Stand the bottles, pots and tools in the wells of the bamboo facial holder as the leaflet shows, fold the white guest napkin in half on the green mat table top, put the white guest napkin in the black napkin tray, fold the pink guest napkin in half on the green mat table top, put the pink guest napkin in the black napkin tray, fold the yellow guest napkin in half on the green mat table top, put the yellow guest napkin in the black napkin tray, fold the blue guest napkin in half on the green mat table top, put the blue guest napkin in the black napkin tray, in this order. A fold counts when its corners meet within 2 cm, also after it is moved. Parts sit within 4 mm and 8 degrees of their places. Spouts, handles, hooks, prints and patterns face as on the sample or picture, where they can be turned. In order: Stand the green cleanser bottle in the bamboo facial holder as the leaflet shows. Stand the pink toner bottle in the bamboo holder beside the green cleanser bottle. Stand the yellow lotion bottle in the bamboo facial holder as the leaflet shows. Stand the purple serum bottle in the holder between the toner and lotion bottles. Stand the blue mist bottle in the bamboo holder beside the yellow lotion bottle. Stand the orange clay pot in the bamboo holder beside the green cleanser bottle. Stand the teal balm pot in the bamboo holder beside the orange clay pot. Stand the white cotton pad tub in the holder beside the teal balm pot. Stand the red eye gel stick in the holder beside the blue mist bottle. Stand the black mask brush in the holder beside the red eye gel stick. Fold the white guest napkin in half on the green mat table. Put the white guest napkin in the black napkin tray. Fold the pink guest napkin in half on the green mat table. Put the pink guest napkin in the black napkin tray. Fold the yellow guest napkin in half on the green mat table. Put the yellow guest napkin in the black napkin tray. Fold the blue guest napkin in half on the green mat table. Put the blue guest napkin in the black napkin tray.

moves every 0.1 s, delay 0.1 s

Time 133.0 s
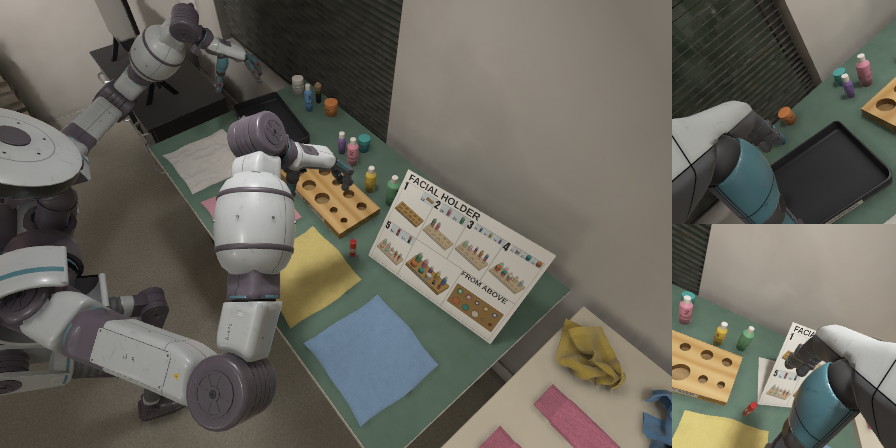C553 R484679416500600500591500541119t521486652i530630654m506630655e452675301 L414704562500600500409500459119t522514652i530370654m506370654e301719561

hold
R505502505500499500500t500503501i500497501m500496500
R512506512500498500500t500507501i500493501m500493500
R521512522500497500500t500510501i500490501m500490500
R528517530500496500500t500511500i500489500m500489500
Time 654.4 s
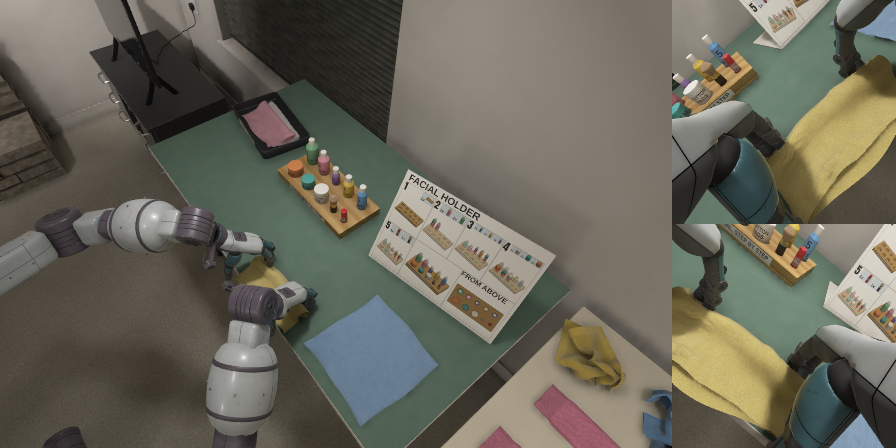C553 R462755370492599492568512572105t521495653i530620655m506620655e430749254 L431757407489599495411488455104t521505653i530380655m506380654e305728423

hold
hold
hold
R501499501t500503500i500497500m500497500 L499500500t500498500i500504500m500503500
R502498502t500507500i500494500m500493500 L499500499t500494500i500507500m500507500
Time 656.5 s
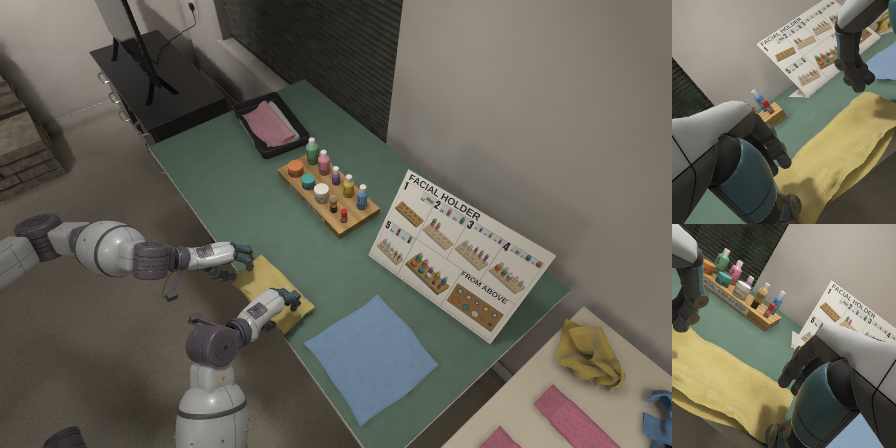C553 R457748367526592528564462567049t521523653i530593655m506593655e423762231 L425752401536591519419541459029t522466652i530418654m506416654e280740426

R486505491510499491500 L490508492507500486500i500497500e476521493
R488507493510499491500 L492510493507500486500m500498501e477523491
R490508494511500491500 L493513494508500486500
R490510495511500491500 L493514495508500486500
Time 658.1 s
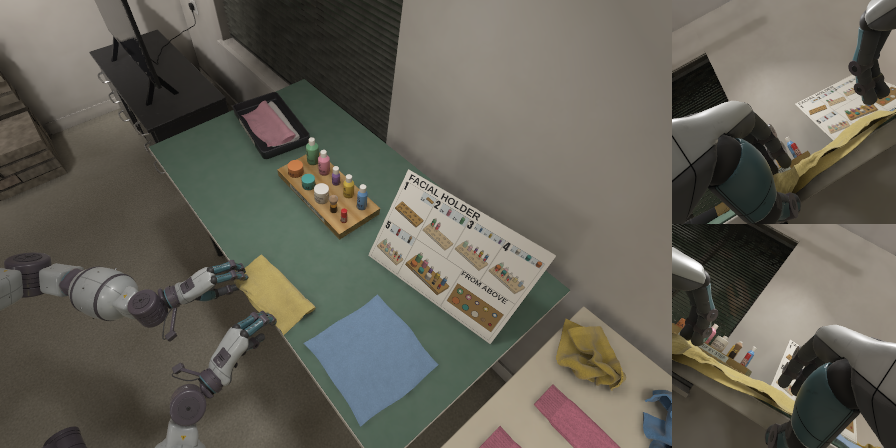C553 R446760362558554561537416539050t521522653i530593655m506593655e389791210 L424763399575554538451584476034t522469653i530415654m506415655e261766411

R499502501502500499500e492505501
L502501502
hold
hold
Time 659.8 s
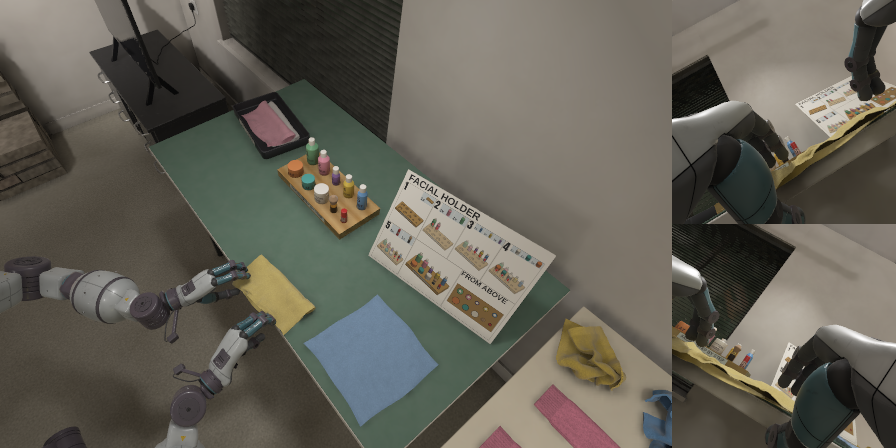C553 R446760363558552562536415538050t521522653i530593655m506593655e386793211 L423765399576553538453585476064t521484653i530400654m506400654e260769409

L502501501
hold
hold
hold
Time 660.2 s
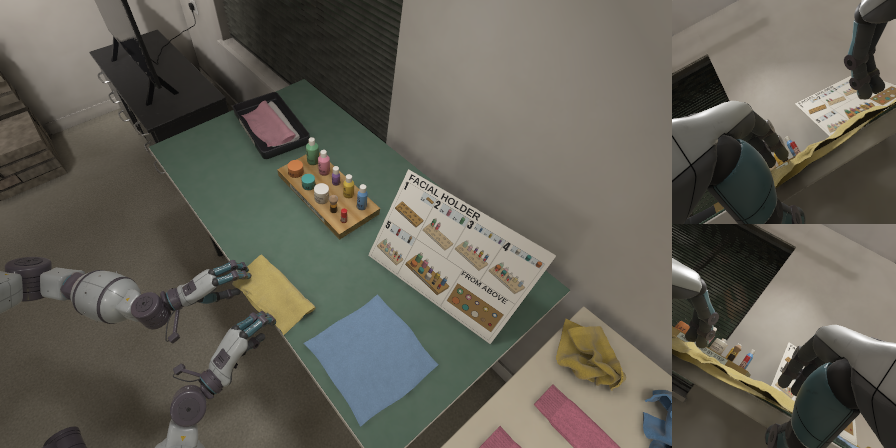C553 R446760363558552562536415538050t521522653i530593655m506593655e386793211 L424765399576553538453585476064t521484653i530400654m506400654e260769409

R510504499 L498502500
R519507499 L497505499e497499501
R521509499 L497507499
R514509500 L498506500
R508510500 L498507500
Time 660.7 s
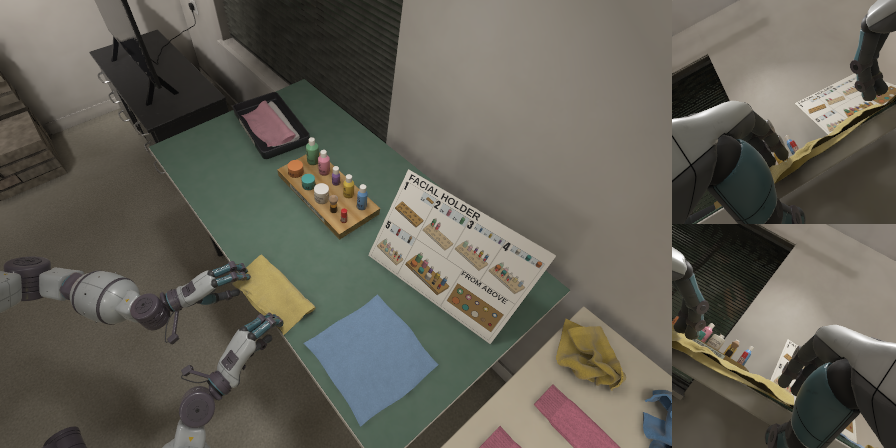C553 R452763362558552562536415538050t521522653i530593655m506593655e387792210 L423767399576553538453585476064t521484653i530400654m506400654e259769409

R504510500 L499506500
R502508500 L500505500
L501502501
R501501501 L502502502
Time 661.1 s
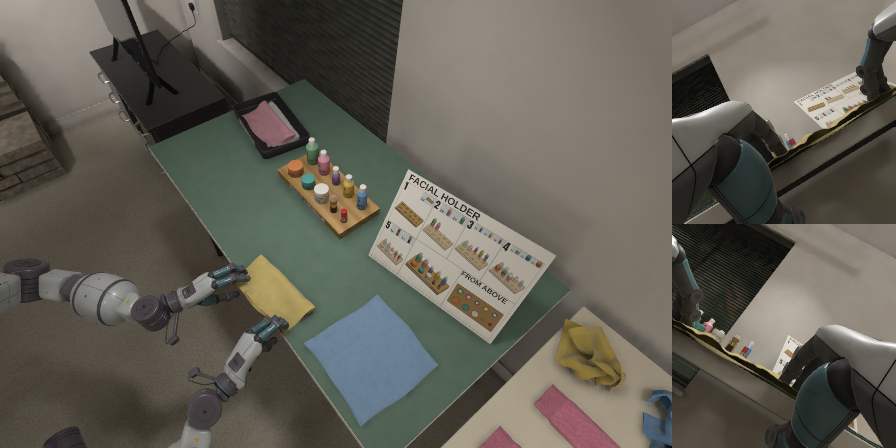C553 R454766362558552562536415538050t521522653i530593655m506593655e386793210 L423769399576553538453585476064t521484653i530400654m506399654e259770408

R502501502 L503501503
R504501503 L504501504m500501500
R504501503 L504501504i500500501
R503501503 L504501504
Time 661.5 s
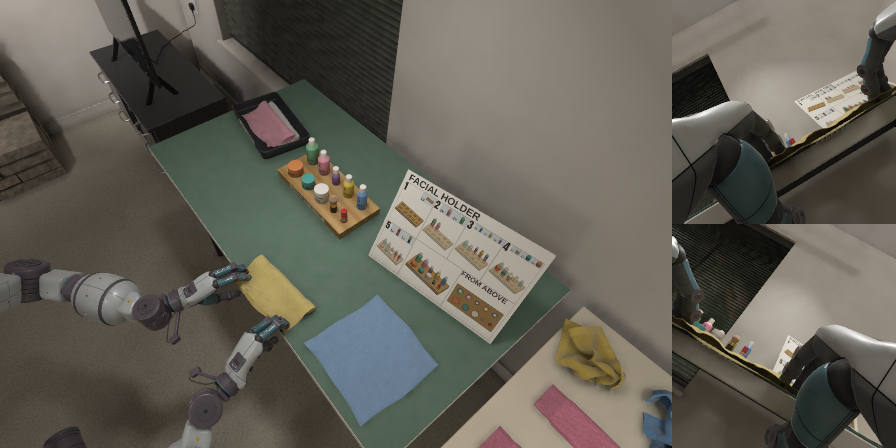C553 R454766363558552562536415538051t521522653i530593655m506593655e386794211 L423769400576553538453585477065t521484653i530400654m506399654e259770408

R502501502 L503501503
L502501502i500502500
R501500501
R500498500 L501498501
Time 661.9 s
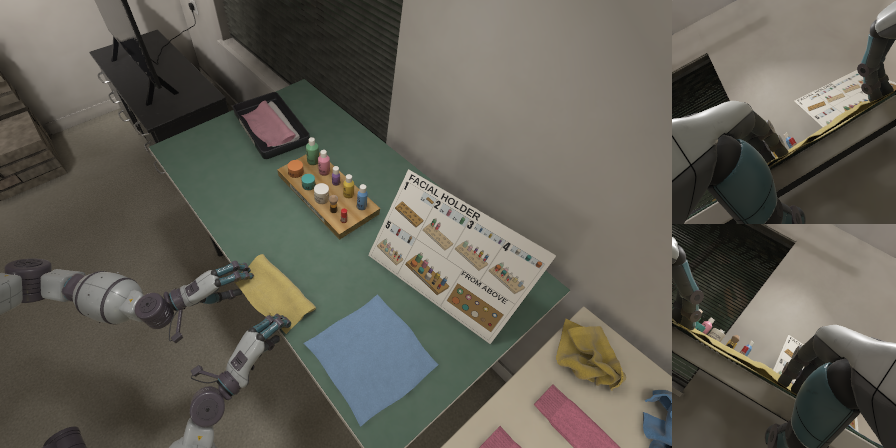C553 R455766363558552562536415538051t521522653i530593655m506593655e386793212 L424769401576553538453585477065t521485653i530399655m506399654e260770408

R500495499 L502495501
R498490498 L502490500
R497486497e510493496 L502487499e504493506
R497489498 L501490499
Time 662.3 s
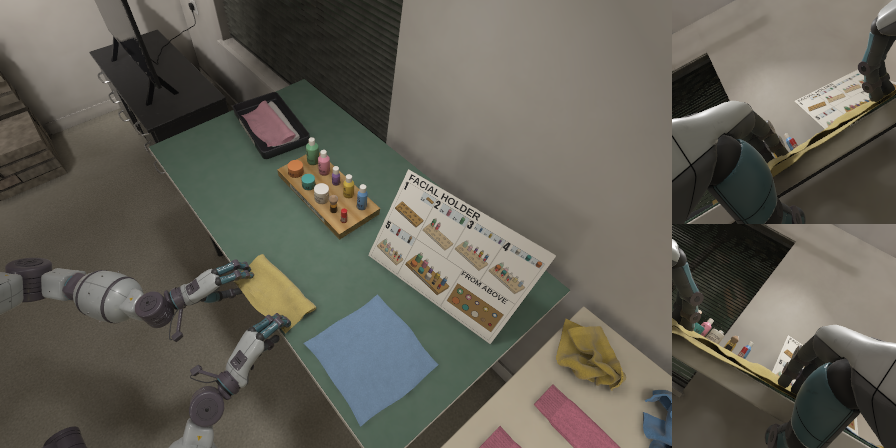C553 R455765363558552562536415538050t521522653i530593655m506593655e387793211 L425767401576553538453585476064t521485653i530400655m506400654e261769409

L500496500i500499499
hold
Li500499500
Lt500498500i500502500m500502500
L501500501t500495500i500505500m500505500
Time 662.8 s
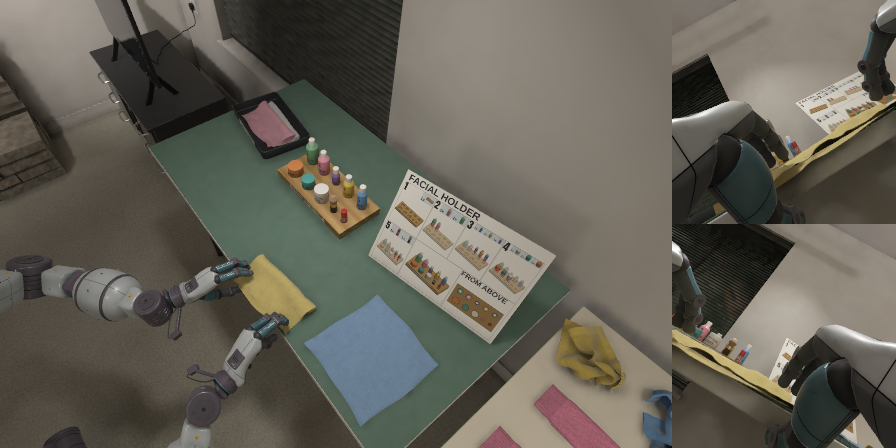C553 R454762363558552562536415538050t521522653i530593655m506593655e390791211 L425765401576553538453585476065t521485653i530400654m506400654e262768410

L502499502i500505500
L503499502t500495500i500505500m500505500
L503499502t500496500i500505500m500505500
L502499501t500496500i500504500m500505500
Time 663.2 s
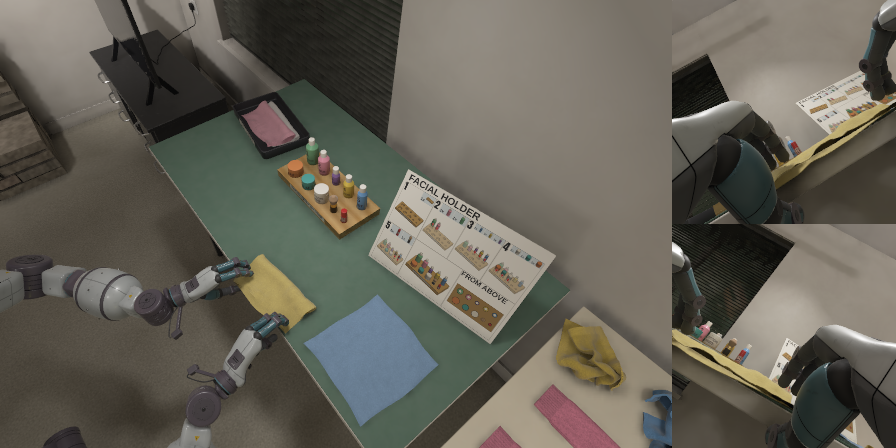C553 R454762363558552562536415538050t521522653i530593655m506593655e389791211 L426765401576553538453585476053t522479653i530405654m506406654e262768410

L500498500t500497500i500504500m500505500
L499497499t500496500i500504500m500505500
L499497499t500496500i500504500m500505500
L499498499t500496500i500504500m500505500
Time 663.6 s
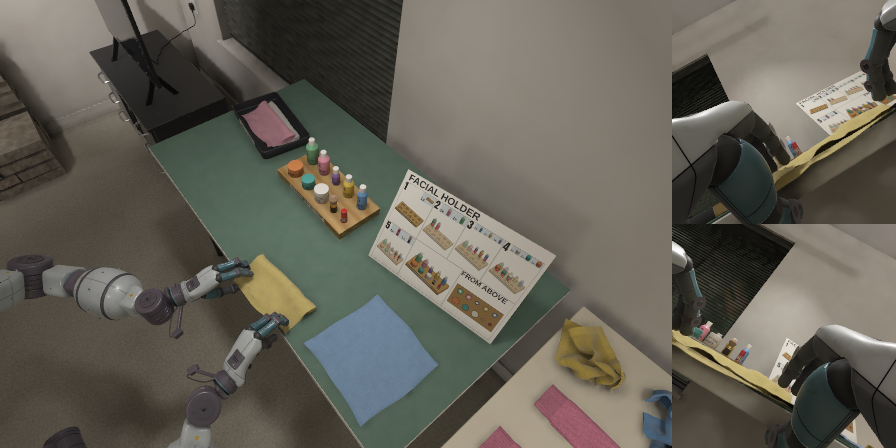C553 R454762363558552562536415538050t521522653i530593655m506593655e389791211 L426764401576553538453585476044t522475653i530411654m506412654e262767410

L499499499t500496500i500504500m500505500
L499498499t499496500i500504500m500505500
L499498499t499496500i500504500m500505500
L499498499t500496500i500504500m500505500
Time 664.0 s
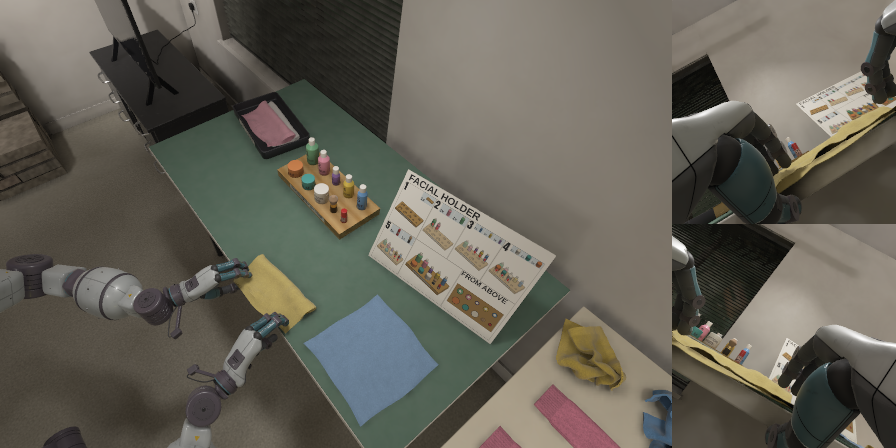C553 R454762363558552562536415538050t521522653i530593655m506593655e389791211 L426763401576553538453585476035t522471653i530415654m506418654e262767410

L498499499t500496500i500504500m500505500
Lt500495500i500504500m500505500
L499499499t500495500i500504500m500505500
L499499499t500495500i500504500m500505500
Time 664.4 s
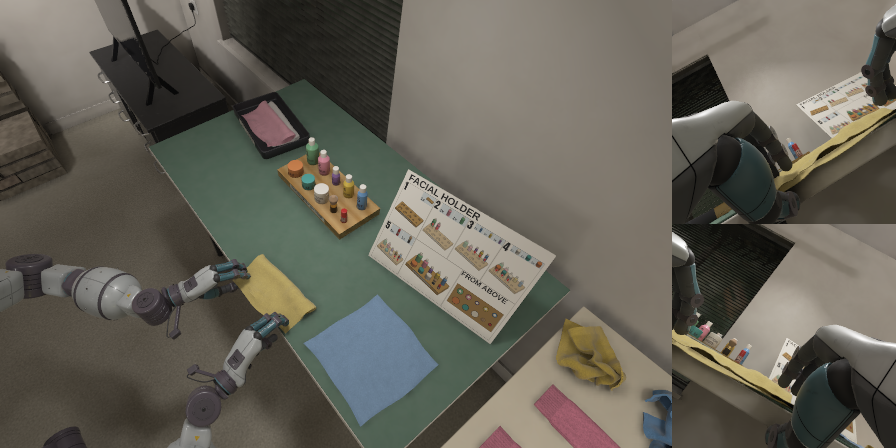C553 R454762363558552562536415538050t521522653i530593655m506593655e389791211 L425763401576553538453585476023t521466653i530420654m506424654e262767410

L499499499t500495500i500504500m500505500
L498499499t500495500i500504500m500505500
Lt500495500i500504500m500505500
L499499499t500495500i500504500m500505500
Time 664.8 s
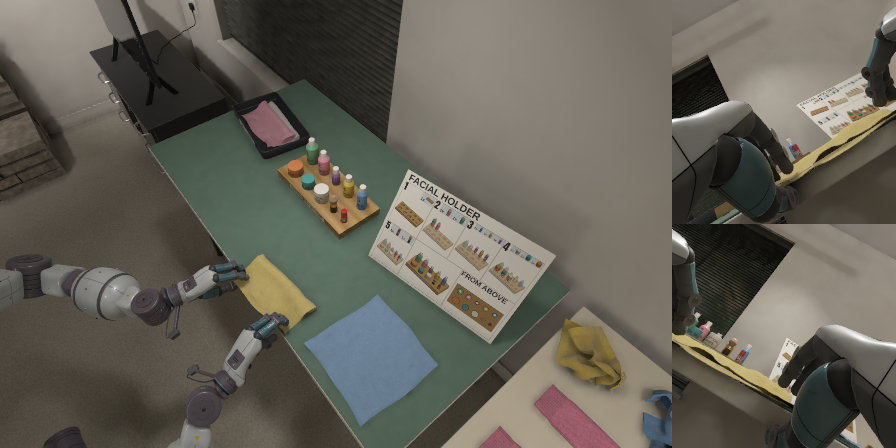C553 R454762363558552562536415538050t521522653i530593655m506593655e389791211 L425762400576553538453585476013t522461653i530425654m506430654e262767410

L499499500t500495500i500505500m500505500
L499499499t500495500i500505500m500506500
L499499499t500495500i500505500m500507499
L499499499t500494500i500505500
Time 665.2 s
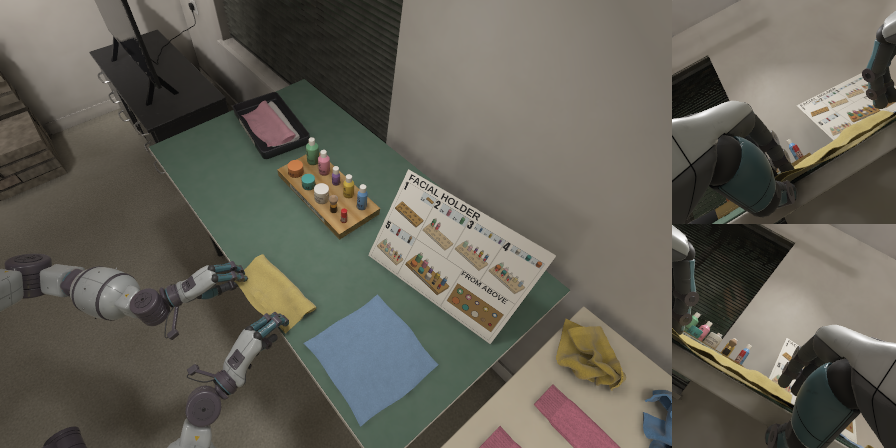C553 R454762363558552562536415538050t521522653i530593655m506593655e389791211 L424762400576553538453585476004t522456654i530430655m506433656e261767411

Lt500494500i500506500m500503498
L499500500t500493500i500506500
L499500499t500495499m500505498
Lt500489496i500507497m501508497
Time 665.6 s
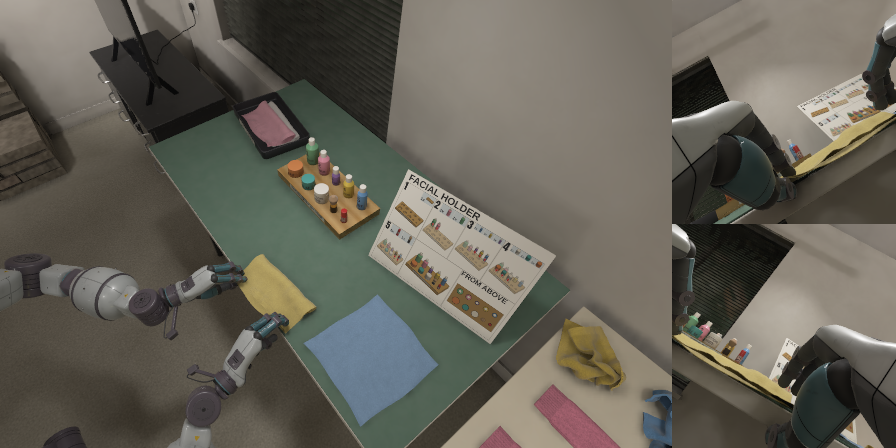C553 R454762363558552562536415538050t521522653i530593655m506593655e389791211 L424761400576553538453585477000t522453655i530433656m505434656e261767411

Lt500488496i500508497
L500500500
Lt500487496i499509497
Lt500486496m500508497
Li499510496
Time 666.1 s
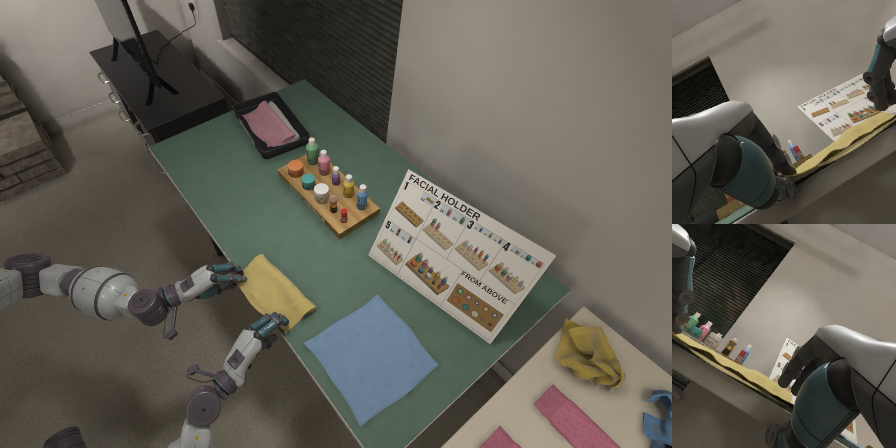C553 R454762363558552562536415538050t521522653i530593655m506593655e389791211 L424761399576553538453585477000t522452654i530433656m505435657e261767411

Lt501484495i499511496m500508496
Lm501509496
Lt501483495i500512496
Lt502482494i500513495
Lt502481493m501509495
Lt501480493i499514495m501510495
Lt501479493
Lt501478492i499515494
Rt500499500i500501500m500502500 Li498516494m501510495
R498500500t500495500i500505500m500505500 L498501500t502477491m501511494
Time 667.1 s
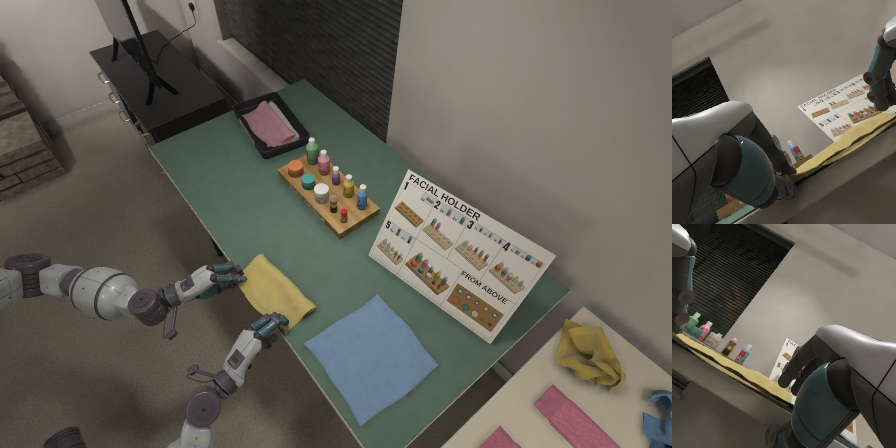C553 R454762363558552562536415538050t521522653i530593655m506593655e389791211 L424761400576553539453585477000t522452654i531433656m505435656e261767411

R495499500t500492500i500508500m500508500 L496500501499501501500t502476491i499517493
R492499500t500491500i500509500m500508500 L493499504499502501500t503475491i500518493e491491507
R490498500 L492498506500503500500t503474490m502510495e488489508
R490499501m500503500 L492499508500503500500i498519492
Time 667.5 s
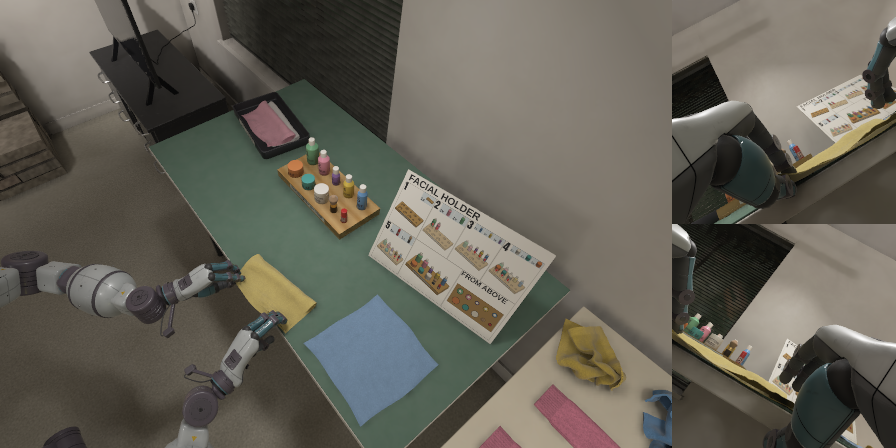C553 R452762362558552562536415538067t521515653i530602655m506601655e389792211 L422760400576553537452585477000t522451654i531433656m505440654e259765412

R490498502 L493499509500503500500t502473489
R491500504 L493500509500503500500
R491500506 L493500509500503500500i498520492
R492501508 L494500509500503500500
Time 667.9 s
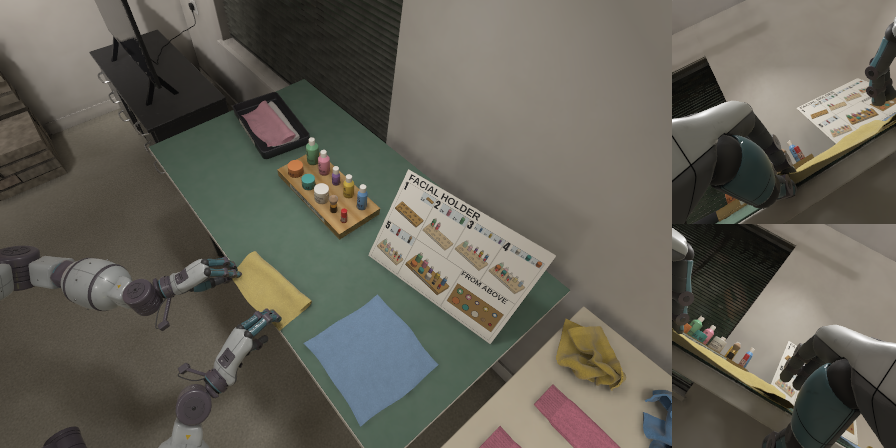C553 R448761364558552562536415538070t521513653i530603655m506603655e387793211 L419760404578553534451585479000t522451654i530433656m506440654e254762414

R493501508 L494500509500503500500
R494501507 L494500508500503500500
R494501506 L494500507500503500500
R495501505 L495500506
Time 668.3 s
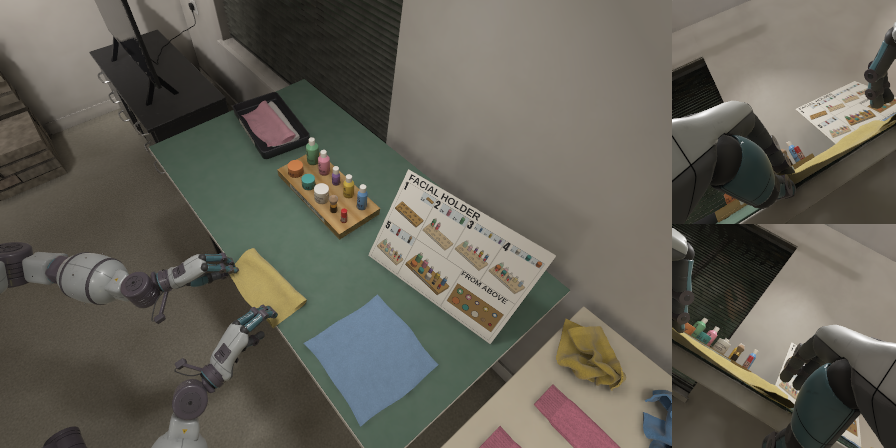C553 R445761367558552562536415538070t521513653i530603655m506603655e385795215 L417760407579553531450585481000t521450654i528433656m506440654e250759416

R497501504 L497500504500502500500
L499500502e498495502
R500500501
hold
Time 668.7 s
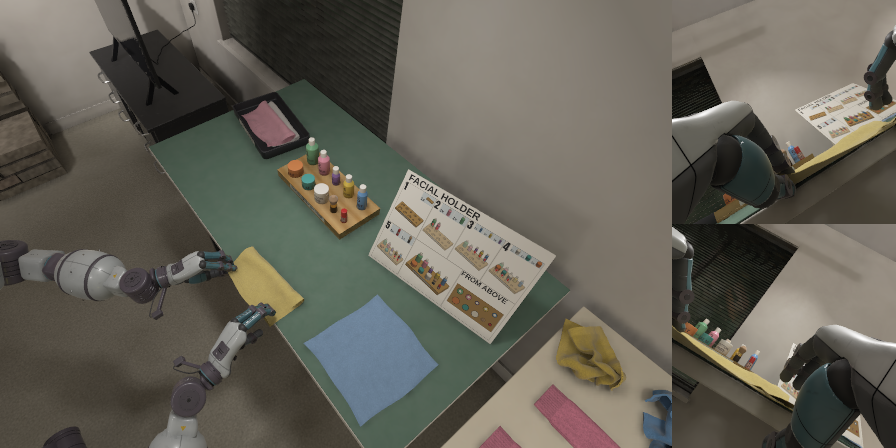C553 R444762368558552562536415538070t521513653i530603655m506603655e384795216 L416760409580553529450585483000t521450654i528433656m506440654e247757416

hold
hold
R502500505t500503500i500498500m500497500e505498504 L499500501
R504500511t500507500i500494500m500494500 L498500503
R505500513t500510500i500491500m500491500 L496501505500501500500
